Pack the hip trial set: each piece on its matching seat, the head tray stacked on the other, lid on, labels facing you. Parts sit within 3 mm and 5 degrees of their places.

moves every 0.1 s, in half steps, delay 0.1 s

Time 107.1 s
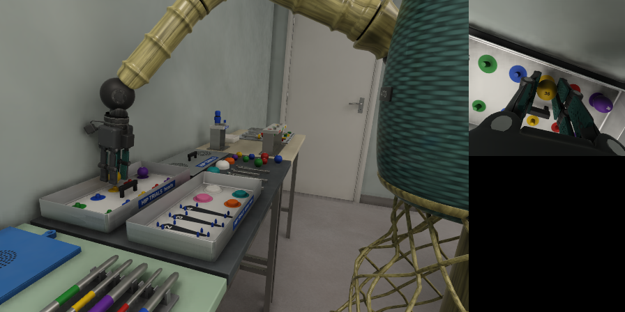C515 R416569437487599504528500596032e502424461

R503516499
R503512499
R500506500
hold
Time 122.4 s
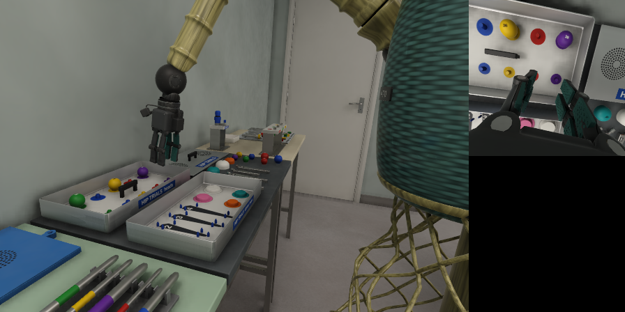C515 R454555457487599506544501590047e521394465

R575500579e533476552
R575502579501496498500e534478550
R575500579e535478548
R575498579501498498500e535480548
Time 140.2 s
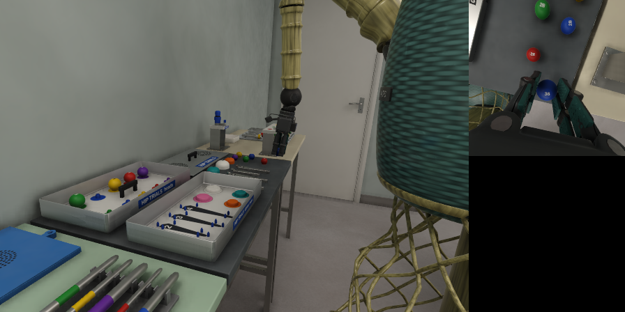C515 R552564536487599505533500595033e557388516

R428458443500498500500e512462461
R419480434e471484450
R416494430e449496444
R416498430
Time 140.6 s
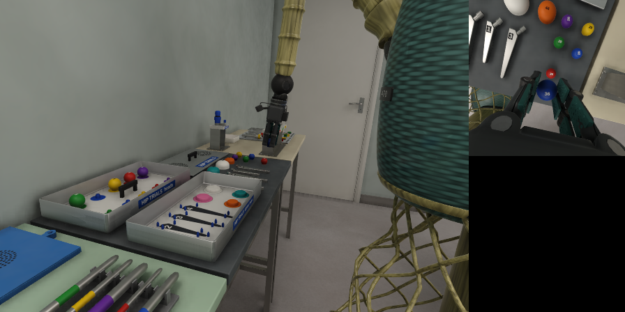C515 R538554525487599505532499595033e560379508

R418500431
R416500430
R414500429
R414500429
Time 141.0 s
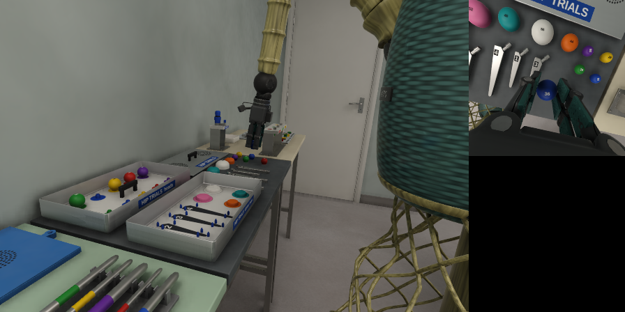C515 R518554509487599505532499595033e547379493

R414500429
R416500430
R416498430
R415498432
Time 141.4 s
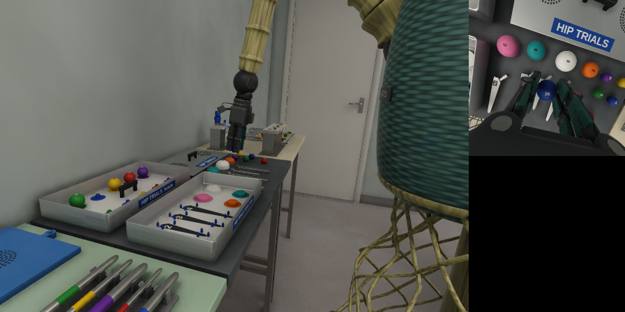C515 R501554495487599505532499595033e541381487

R415498432
R416500430e469520476
R416500430e468522478
R415500432e468524475
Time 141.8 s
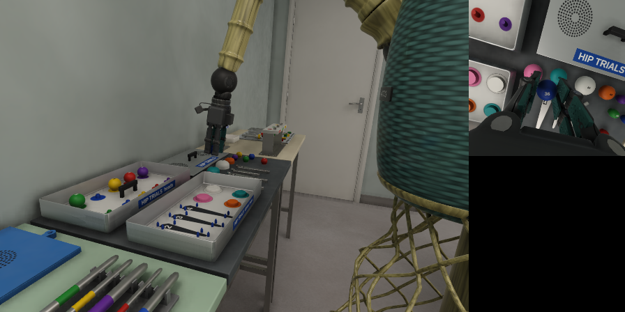C515 R483554480487599505532499595033e534385480

R418500431e466526474
R416500430e466526474
R416498430e467530473
R416498430e467532471
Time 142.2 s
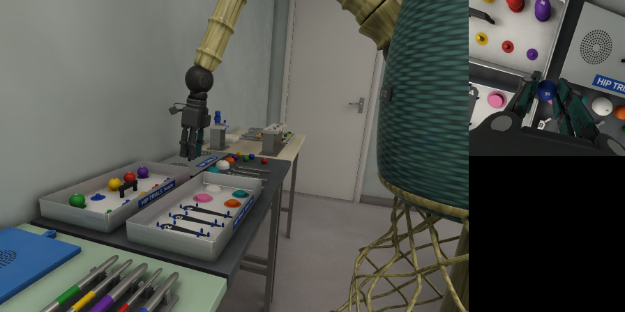C515 R463554464487599505532500595033e525392473

R418500431e466534470
R415500432e464536469
R415500432e462538468
R416500430e465540467
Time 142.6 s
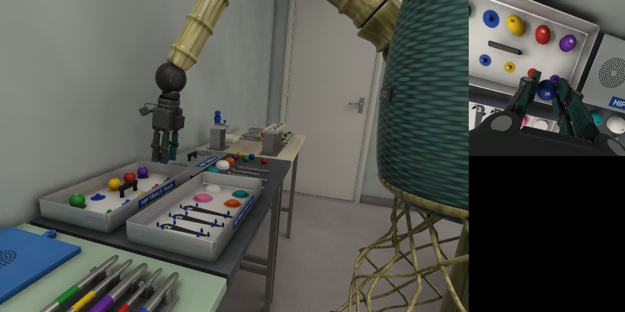C515 R444554449487599505532500595033e517400467

R416500430e466542465
R418500431e465546463
R421502435e467546464
R425506439e467550464
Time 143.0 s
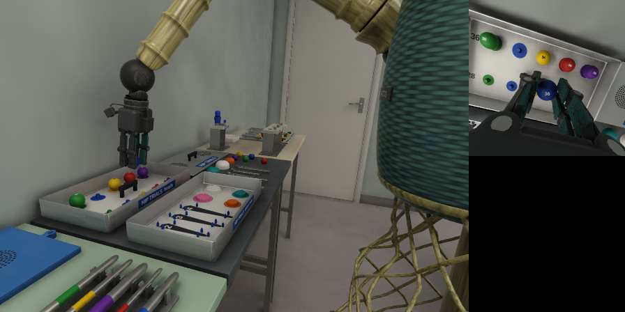C515 R429554436487599505532500595033e511407461

R435510446e470550465
R448516457e475546470
R464520469e480538477
R477520482e484530488
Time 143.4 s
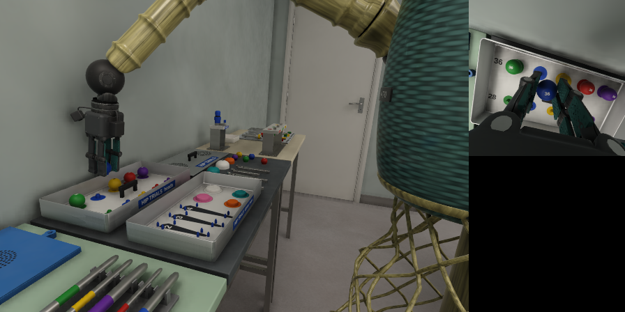C515 R414557424487599505532500595033e504418454

R490518493
R496512498
hold
hold
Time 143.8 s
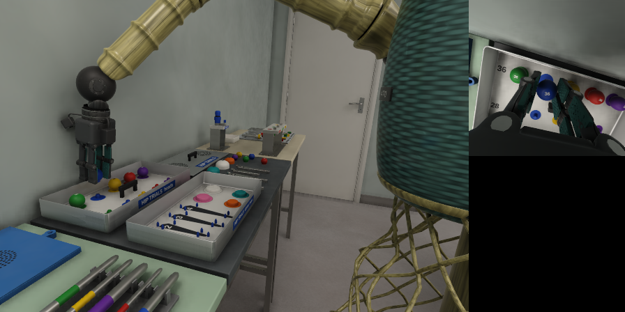C515 R411561422487599504532500595033e502423452

hold
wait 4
R502500501
hold
hold
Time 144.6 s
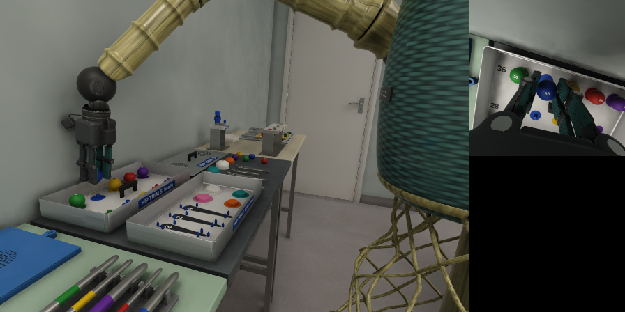C515 R411561422487599504532500595033e502422452

hold
R500510500
R502522501
R502536501
R500540500
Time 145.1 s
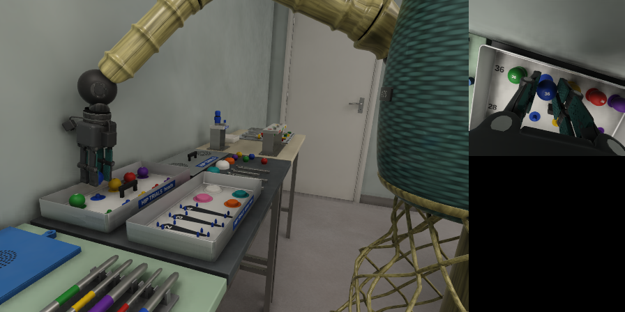C515 R411564422487599504532500595033e501425451

R501538498
R500526500
R500516500
R502512501
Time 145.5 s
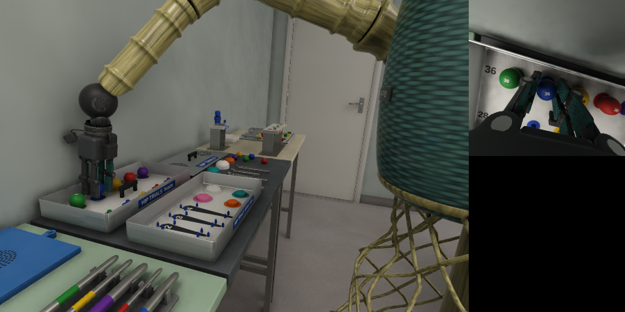C515 R411571422487599504532500595033e499429450

hold
hold
hold
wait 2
R502500501500500500508
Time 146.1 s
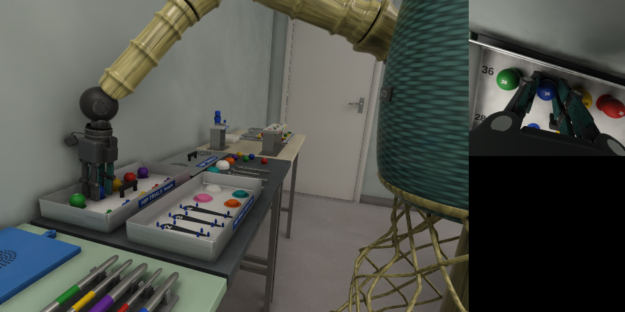C515 R411572422487599504532500595033e499430450

R501500503
hold
R500498500
hold
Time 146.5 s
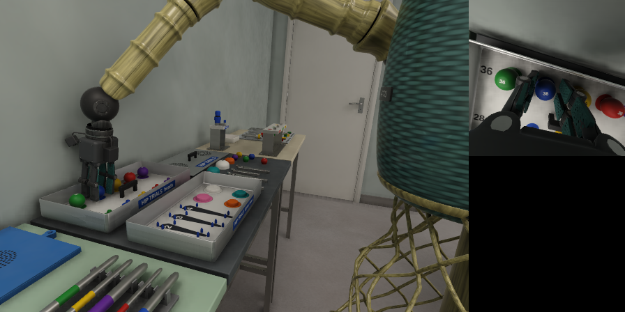C515 R412572422487599504532500595041e499430450

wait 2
R500488500
R500472500
R502448501
R509432509500502500496e522450515
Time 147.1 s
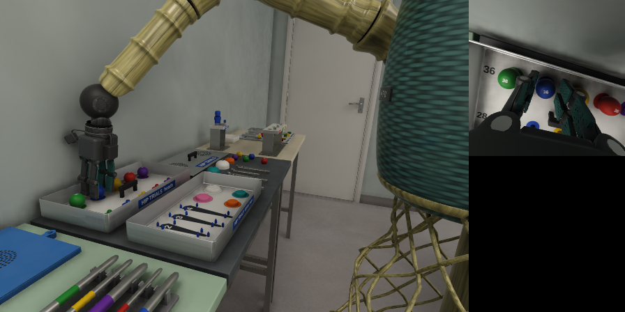C515 R411569422487599504532500595041e500428450

R527436535501508498500e529440532
R549456564499514497500
R563478582498522499500
R565492585496528498500
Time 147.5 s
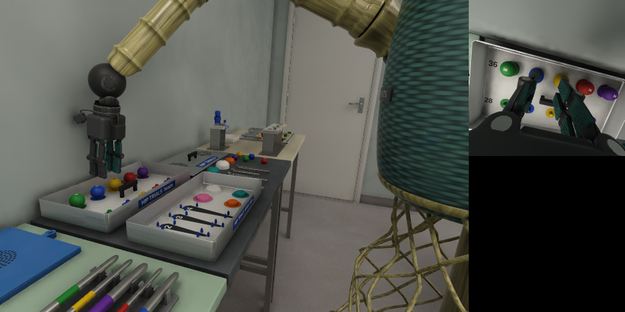C515 R419557432487599505539500592037e507413458

R566496583497530496500
R566498583497532496500
R565500585497534496500e528468538
R565500585497534496500e526472542
